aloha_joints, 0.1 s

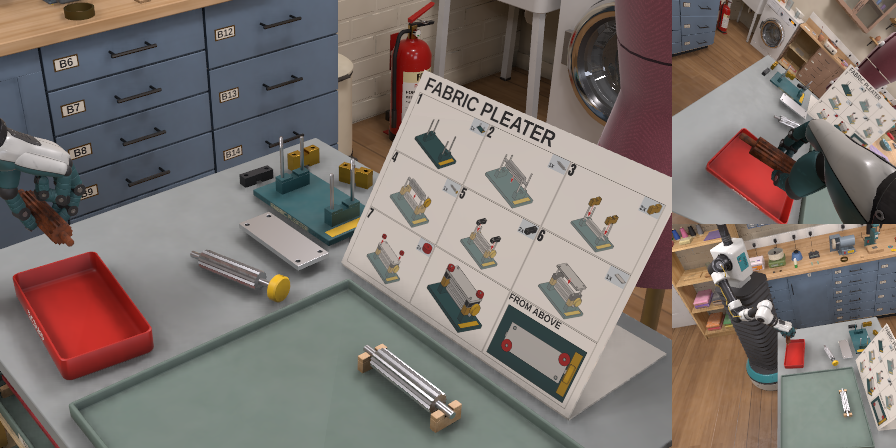R joints 31 20 91 38 -90 -26, 560 -297 163, 0 0 -100, 85 53 0, 20, tips 16 30 124, 23 65 125, 6 65 125, -10 43 56, -22 42 51. Torso joints 457. Base. Camera 822 -1369 786, 8 85 -52, 99 -10 0
[0.542, 0.350, 1.597, 0.671, -1.566, -0.461, 0.21, 0.016, 0.030, 0.124, 0.023, 0.065, 0.125, 0.006, 0.065, 0.125, -0.010, 0.043, 0.056, -0.022, 0.042, 0.051, 0.457, 0.000, 0.000, 0.000]

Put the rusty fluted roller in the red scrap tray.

[0.541, 0.345, 1.575, 0.666, -1.548, -0.475, 0.06, 0.018, 0.057, 0.113, 0.022, 0.050, 0.120, 0.005, 0.051, 0.119, -0.010, 0.043, 0.056, -0.022, 0.042, 0.051, 0.457, 0.000, 0.000, 0.000]
